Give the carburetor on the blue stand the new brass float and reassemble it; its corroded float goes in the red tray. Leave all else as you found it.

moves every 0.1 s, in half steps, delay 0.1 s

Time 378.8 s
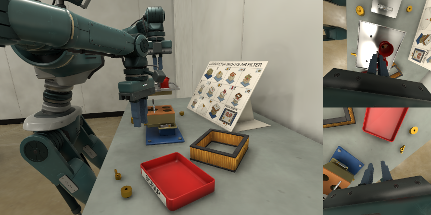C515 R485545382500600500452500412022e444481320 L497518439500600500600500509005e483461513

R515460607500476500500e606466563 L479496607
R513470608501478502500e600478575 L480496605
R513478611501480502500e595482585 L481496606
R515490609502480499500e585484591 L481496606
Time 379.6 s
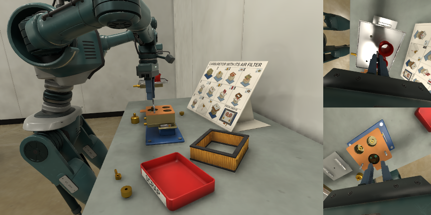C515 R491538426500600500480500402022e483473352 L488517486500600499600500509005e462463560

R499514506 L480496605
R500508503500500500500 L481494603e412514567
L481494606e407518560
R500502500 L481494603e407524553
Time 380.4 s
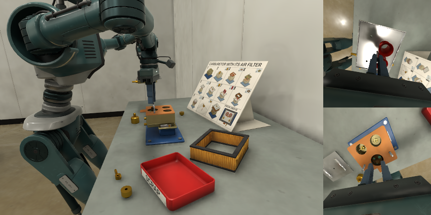C515 R491541427500600500480500402022e484475353 L481517526500600499600500509005e430471580

L499494508
hold
hold
hold
R502512499
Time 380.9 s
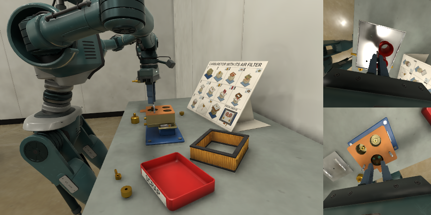C515 R491541427500600500480500402022e483475353 L480516530500600500600500509005e427472581

R502524499
R502532499
R502530499500500500486
R500520500
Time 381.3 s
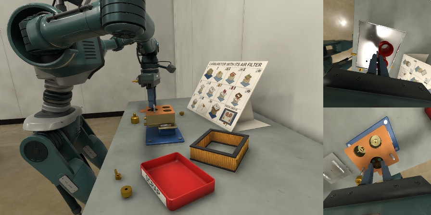C515 R491546427500600500480500402020e484478353 L480516530500600500600500509005e427472581

R499510498
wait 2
R499504498500500500497
R499504498500500500497
R499504498500500500497
R499500498500500500497
R499484498500500500497
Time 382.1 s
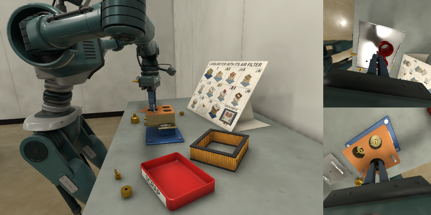C515 R491547427500600500480500402011e484478353 L480516530500600500600500509005e427472581

R499462498500500500497
R500440500500500500497
R500430497500500500497
R503428487500500500504
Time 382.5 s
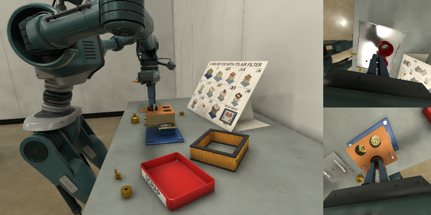C515 R491540427500600500480500402011e483475353 L480516530500600500600500509005e427472581

R506436472500504500500
R511452444500520500500e462476451
R517472419500534500500e448488437
R518494402498538501500e438506427
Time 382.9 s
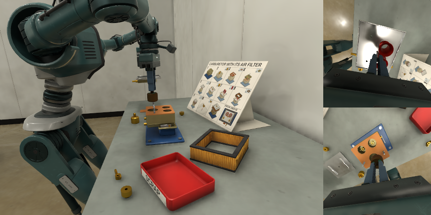C515 R493527421501600501474501403011e478469347 L480516530500600500600500509005e427472581

R520510398498538501500e433520428
R520524398500538500500e430524433
R520532401499540498500e432520445
R520538401499542498500
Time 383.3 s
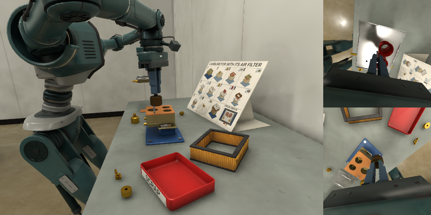C515 R497528400500600501449501414011e465472332 L480516530500600500600500509005e427472581

R520538404500540500500
R520538404500538500500
R520538404498538501500
R520538401497538500500
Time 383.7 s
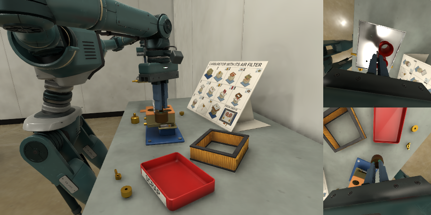C515 R501536379500600501426501433011e451477323 L480516530500600500600500509005e427472581

R521538403499538498500
R519538407500540500500
R517536414500540500500
R511534444499524498500
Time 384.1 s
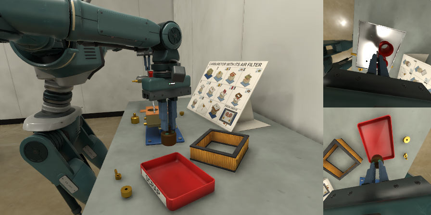C515 R505545359500600500410500456011e442480319 L480516530500600500600500509005e427472581

R504532471
R502522490500500500500
R502512496
R502504499500500500500
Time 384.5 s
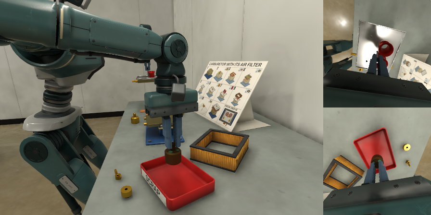C515 R506551350500600500406500466011e440481318 L480516530500600500600500509005e427472581

R499502498
Re503494500
hold
hold
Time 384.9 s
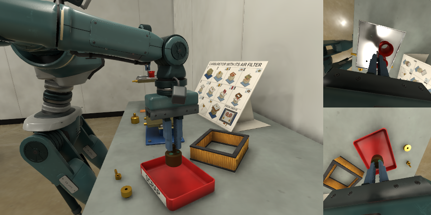C515 R506552350500600500406500467011e440481318 L480516530500600500600500509005e427472581

hold
R499516493
R498534488
R498550491
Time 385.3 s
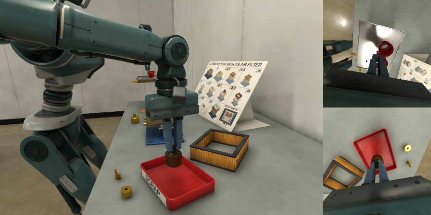C515 R506553350500600500406500466011e440481318 L480516530500600500600500509005e427472581

R500552497
R499542498
R499526498500500500511
hold
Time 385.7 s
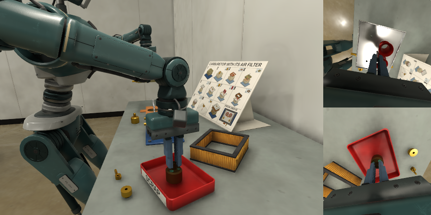C515 R506563348500600500406500466011e442483319 L480516530500600500600500509005e427472581

hold
hold
R500498500
hold
R500496500
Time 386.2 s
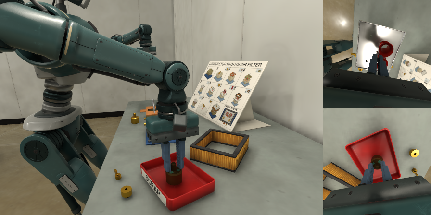C515 R506564349500600500406500466022e442483319 L480516530500600500600500509005e427472581

R500478500
R498458501
R496444514500496500500
R488442530500490500500
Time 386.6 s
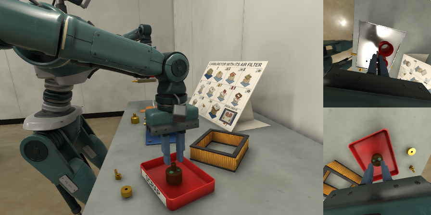C515 R506557350500600500406500466022e440482318 L480516530500600500600500509005e427472581

R478452559500478500500
R470464584500468500500
R468472596500462500500e526490510 Le500500500
R467472599500462500500e534486513
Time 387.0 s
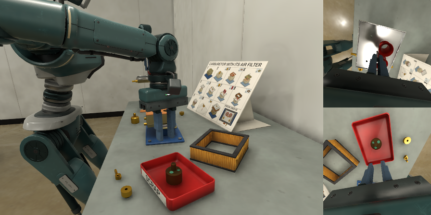C515 R501549363500600500413500450022e441481319 L480516530500600500600500509005e427472581

R465472599500462500500
R463472600501462502500
R465472599501462502500
R464472602501462502500
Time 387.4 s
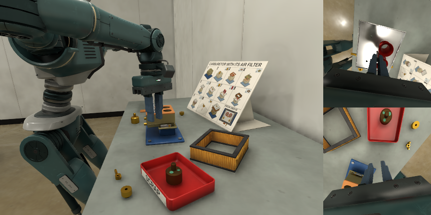C515 R494543384500600500431500428022e450479322 L480516530500600500600500509005e427472581

R466472600502464499500e570480544
R465474599503464500500e573478554
R464482602501462502500e579480565
R464494602501462502500e580486579
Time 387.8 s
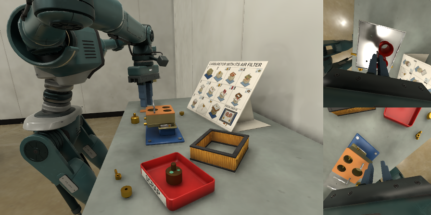C515 R486537408500600500456500410022e469474335 L480516530500600500600500509005e427472581

R464506602500462500500
R464514602500462500500
R464520602501462502500
R466522603503462500500
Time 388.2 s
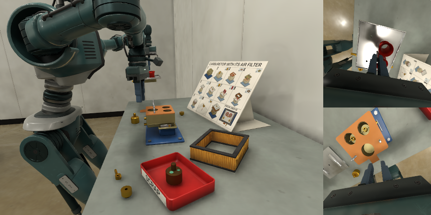C515 R480539427500600499479500402022e482473350 L480516530500600500600500509005e427472581

R466522600503462500500
R464520602502462499500
R464520602502462499500e528510617
R465524599501462502500e517514615
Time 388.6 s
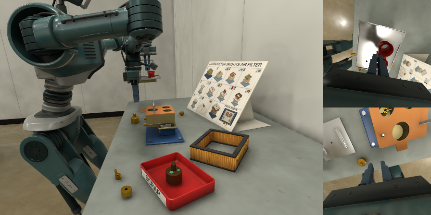C515 R472543449500600500506500400022e492477374 L480516530500600500600500509005e427472581

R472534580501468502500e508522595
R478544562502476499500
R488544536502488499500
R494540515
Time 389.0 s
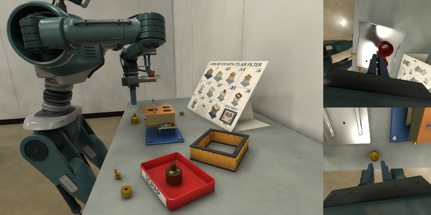C515 R467551465500600500527500404022e494480395 L480516530500600500600500509005e427472581

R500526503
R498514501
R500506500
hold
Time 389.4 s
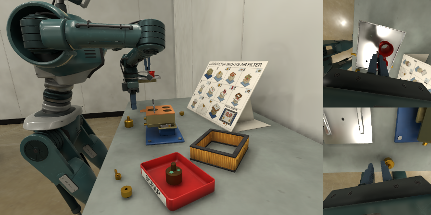C515 R467556466500600500528500404022e494484398 L480516530500600500600500509005e427472581

hold
hold
R494496489499514506500
R488492479500530513500
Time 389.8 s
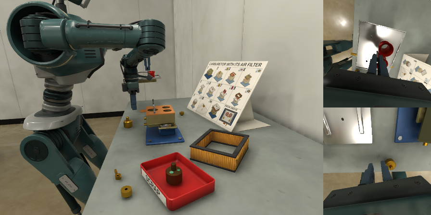C515 R467556466500600500527500404022e494484398 L480516530500600500600500509005e427472581

R481486464502552522500
R475484456502566527500
R474486459501570530500
R479492468500562526500
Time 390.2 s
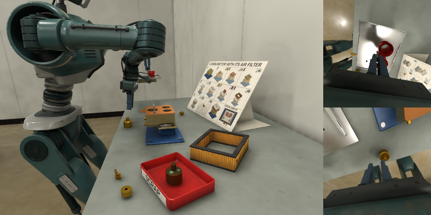C515 R462553458484599505487503401022e494487387 L480516530500600500600500509005e427472581

R487504477498538517500
R493514488501514507500
R495516494
R499510496500500500500
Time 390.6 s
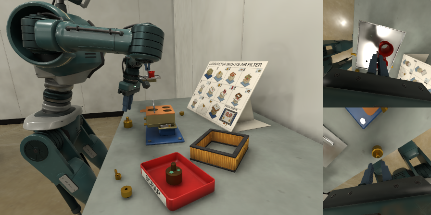C515 R460555454476597510464501407022e492491377 L480516530500600500600500509005e427472581

hold
hold
hold
R497516497
R498530494
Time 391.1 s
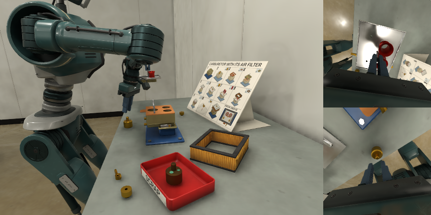C515 R460556454476597510464500407022e492491376 L480516530500600500600500509005e427472581

R499538496
R500536497500500500487
R500524497
R499512498
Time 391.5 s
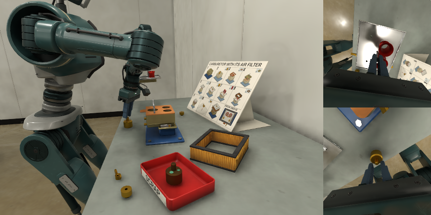C515 R460563453476597510464500407016e491495376 L480516530500600500600500509005e427472581

R500506500499500498496
hold
R500506500500500500500
hold
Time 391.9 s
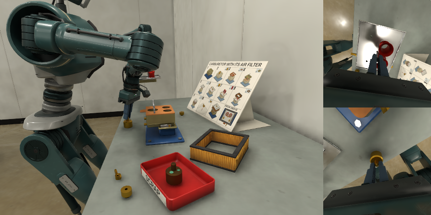C515 R460563453476597509464500407011e491496376 L480516530500600500600500509005e427472581

hold
R502502499
R500484497
R502460496e506468495
R511434491500508500500e505454483
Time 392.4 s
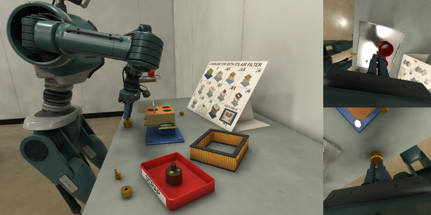C515 R460561452476597510464500407011e491493376 L480516530500600500600500509005e427472581

R520418486500516500500
R528406477500522500500
R534402472500526500500
R546408462499528498500
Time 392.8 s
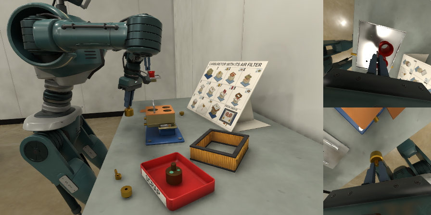C515 R464544449478597513453501412011e490482367 L480516530500600500600500509005e427472581

R557420453497530500500
R569432446498530501500
R576444441500530500500
R574462439500530500500
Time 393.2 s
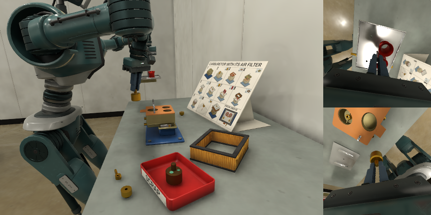C515 R477527439481597517435501424011e483475353 L480516530500600500600500509005e427472581

R568478444500530500500
R550516459500518500500e477504469
R529548476
R512554490
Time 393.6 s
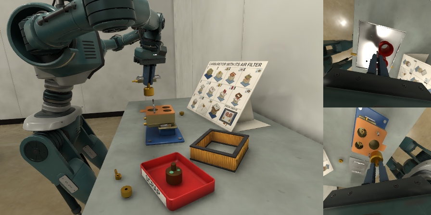C515 R489524429484596521424501435011e478475345 L480516530500600500600500509005e427472581

R505542496
R500528500
R498516501
R498508501
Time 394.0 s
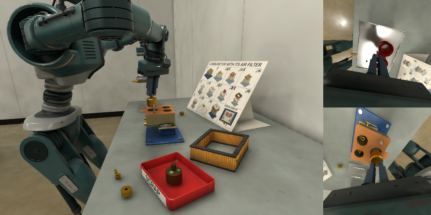C515 R490534428484597520424501435011e478479345 L480516530500600500600500509005e427472581

R499504498
hold
R500502500
hold
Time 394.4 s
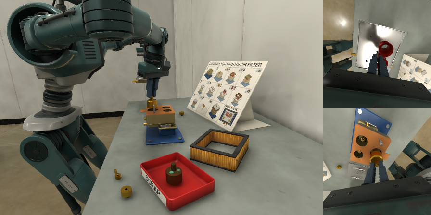C515 R490535428484597520424501435011e478480345 L480516530500600500600500509005e427472581

R500500500
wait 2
R500502500
R502506499
R502510499
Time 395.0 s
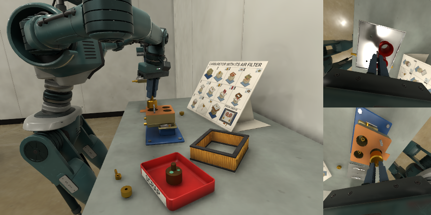C515 R490536428484597520424501435011e478480345 L480516530500600500600500509005e427472581

R499510498
R499510498
R500510500
R500512500
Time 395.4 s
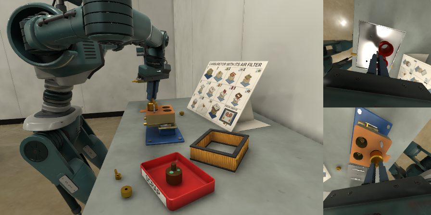C515 R491538428484597520424501435011e478481345 L480516530500600500600500509005e427472581

R498512501
R497510500
R499510498
R500510500
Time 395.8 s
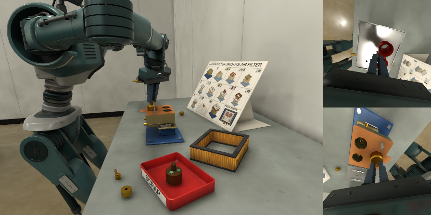C515 R490540428484597520424501435011e478482345 L480516530500600500600500509005e427472581

R500512500
R500510500
R500510500
R500510500
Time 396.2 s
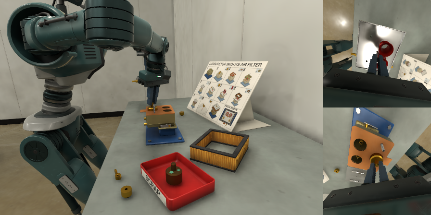C515 R491542428484597520424501435011e478483345 L480516530500600500600500509005e427472581

R500512500
R500510500
R499510498
R499510498
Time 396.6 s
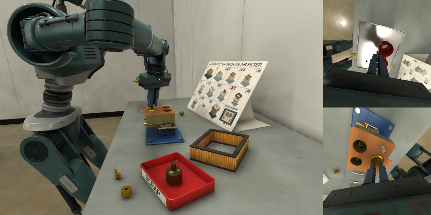C515 R491545428484597520424501435011e478484345 L480516530500600500600500509005e427472581

R499510498
R500508500
hold
hold
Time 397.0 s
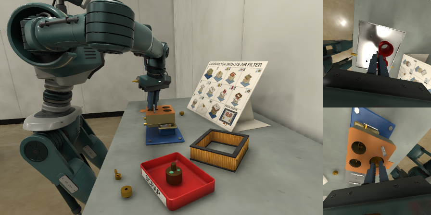C515 R490547428484597520424501435011e478485345 L480516530500600500600500509005e427472581

hold
R500498500500500500511 L504496479
L509498451
L515498420
L520498401
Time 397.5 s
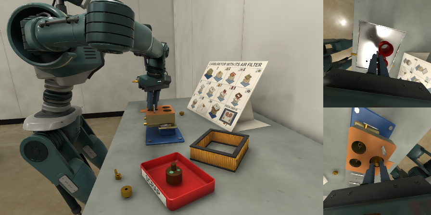C515 R490546428484597520424501435020e478485345 L481517525500600500600500509005e431471580

L519500391
R499496498 L521500390e596474440
R499478498 L523498389e594472428
R499458493500500500509 L523498389e588474421
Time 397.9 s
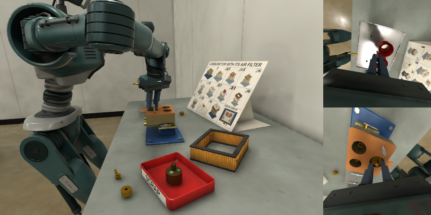C515 R490546428484597520424500435022e478484345 L486517501500600500600500509005e456465566

R497448471499496498500 L521500387e583480412
R493450447497492497500 L523500389e575482405
R487470418495486497500 L523498386
R486494398493484495500 L523498389
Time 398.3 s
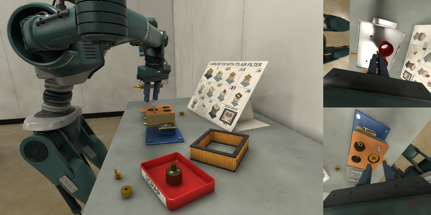C515 R490537422484597519425501433031e475480341 L490518480500600500600500509005e468462551

R486516388494482492500 L523498389
R486528388494480492500 L524498390
R485536391494478492500 L522500391
R485538391494480492500 L521502400
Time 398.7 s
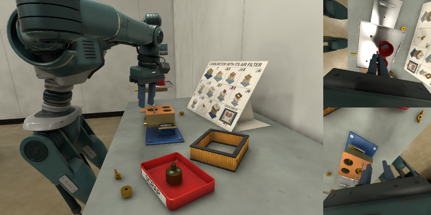C515 R486539397488599512436501423031e453482324 L495519453500600500600500509005e481461524

R485540393495482491500 L514508432
R487540392495482491500 L508514465
R488540394495480494500 L504514489
R487540392494480492500 L502508496
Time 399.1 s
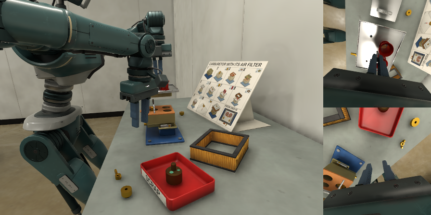C515 R484547377492599508446502416031e438482318 L498521441500600500600500509005e483463515

R488540394495480491500 L503502497
R487538392495480491500
R488538396495480491500e433498498 Le500500500
R488538404494482492500
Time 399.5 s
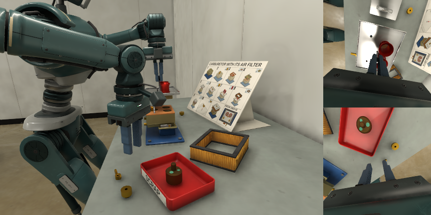C515 R481555354497600503459502409031e421480315 L498523440500600500600500509005e483464514

R492536434496488495500
R495534465
R500524487499498498500 L500498500
R499514496
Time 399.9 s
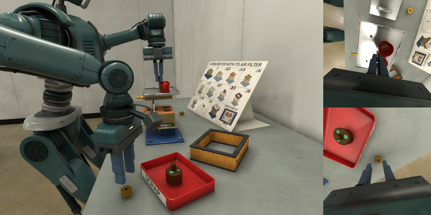C515 R479564339500600501467501406031e414480315 L498523440500600500600500509005e483464514

hold
R500502500
hold
hold
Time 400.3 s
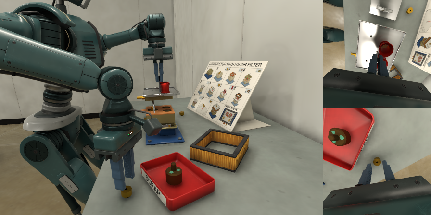C515 R479565338500600500468500405031e414480315 L498523440500600500600500509005e483464514

hold
R500498500 L500496487
L503496475
L504496461
L503496456
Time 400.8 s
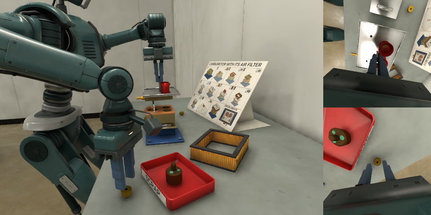C515 R479565339500600500468500405031e414480315 L499523438500600500600500509005e483464511

L501496460
L502496470
R500500500 L502496483
L501496492
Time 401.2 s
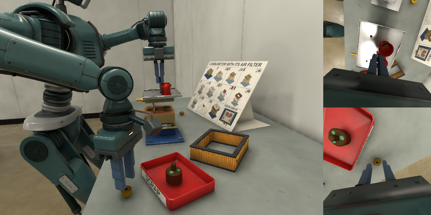C515 R479565338500600500467500405031e414480315 L499523430500600500600500509005e484465503

hold
hold
L500496500
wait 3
L500498500
L499502498
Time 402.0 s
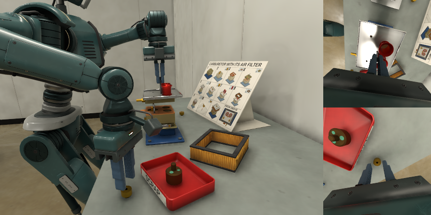C515 R479565338500600500467500405031e414480315 L500523429500600500600500509005e484465502

L497506500
L498508501
L501506502
L500506500
